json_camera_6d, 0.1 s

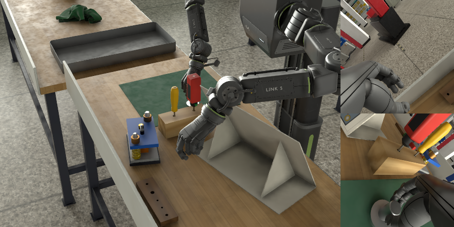R 94 -72 1975, -1 84 54, -46 47 -75, 20, tips 13 23 104, 20 55 106, 5 54 105, -8 34 54, -18 33 49. L 56 105 1262, 1 83 56, 92 -23 33, 24, tips 13 -21 105, 20 -58 106, 5 -58 105, -9 -34 55, -19 -34 49. Base. Camera 1093, -1 -83 -56
{"right": {"position": [0.094, -0.072, 1.975], "rotation": [0.889, 0.254, -0.381, -0.457, 0.475, -0.752], "gripper": 0.020, "thumb": [0.013, 0.023, 0.104], "index": [0.020, 0.055, 0.106], "middle": [0.005, 0.054, 0.105], "ring": [-0.008, 0.034, 0.054], "little": [-0.018, 0.033, 0.049]}, "left": {"position": [0.056, 0.105, 1.262], "rotation": [-0.398, -0.515, 0.760, 0.917, -0.229, 0.325], "gripper": 0.024, "thumb": [0.013, -0.021, 0.105], "index": [0.020, -0.058, 0.106], "middle": [0.005, -0.058, 0.105], "ring": [-0.009, -0.034, 0.055], "little": [-0.019, -0.034, 0.049]}, "base": [0.000, 0.000, 0.000]}

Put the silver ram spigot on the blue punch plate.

{"right": {"position": [0.094, -0.078, 1.970], "rotation": [0.889, 0.254, -0.381, -0.457, 0.475, -0.752], "gripper": 0.004, "thumb": [0.013, 0.028, 0.103], "index": [0.019, 0.049, 0.104], "middle": [0.005, 0.052, 0.105], "ring": [-0.008, 0.033, 0.052], "little": [-0.018, 0.033, 0.047]}, "left": {"position": [0.056, 0.105, 1.262], "rotation": [-0.397, -0.515, 0.760, 0.918, -0.227, 0.325], "gripper": 0.024, "thumb": [0.012, -0.021, 0.105], "index": [0.020, -0.058, 0.106], "middle": [0.005, -0.058, 0.105], "ring": [-0.009, -0.034, 0.055], "little": [-0.018, -0.034, 0.048]}, "base": [0.000, 0.000, 0.000]}
